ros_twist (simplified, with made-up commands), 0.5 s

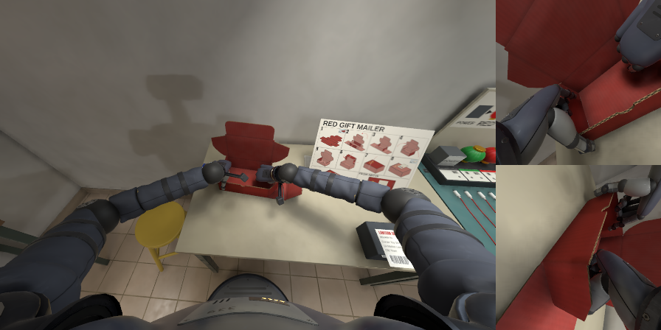R 581 -90 786, 45 -24 -86, 27 95 -13, 0, tips 20 34 108, 20 47 105, 6 46 63, -10 44 57, -22 42 50. L 563 100 830, 8 9 -99, -99 14 -7, 66, tips 16 7 123, 15 -104 124, 6 -43 75, -10 -40 66, -21 -39 60. Base. Head 0 50. Camera 121 -1 1443, 65 0 -76, 0 -100 0

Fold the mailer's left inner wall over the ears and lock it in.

right_twist: {linear: {x: 0.000, y: -0.001, z: -0.012}, angular: {x: 0.00, y: 0.00, z: 0.00}}
right_gripper: {position: 0.000}
right_thumb: {thumb_x: 0.000, thumb_y: 0.000, thumb_z: 0.000}
right_index: {index_x: 0.000, index_y: 0.000, index_z: 0.000}
right_middle: {middle_x: 0.000, middle_y: 0.000, middle_z: 0.000}
right_ring: {ring_x: 0.000, ring_y: 0.000, ring_z: 0.000}
right_little: {little_x: 0.000, little_y: 0.000, little_z: 0.000}
left_twist: {linear: {x: -0.001, y: -0.001, z: -0.001}, angular: {x: 0.00, y: 0.00, z: 0.00}}
left_gripper: {position: 0.065}
left_thumb: {thumb_x: 0.003, thumb_y: 0.001, thumb_z: 0.000}
left_index: {index_x: 0.000, index_y: 0.000, index_z: 0.000}
left_middle: {middle_x: -0.001, middle_y: -0.002, middle_z: 0.000}
left_ring: {ring_x: 0.000, ring_y: 0.001, ring_z: -0.002}
left_little: {little_x: 0.000, little_y: 0.000, little_z: 0.000}
cmd_vel: {linear: {x: 0.000, y: 0.000}, angular: {z: 0.000}}
head: {pan: 0.00, tilt: 0.00}
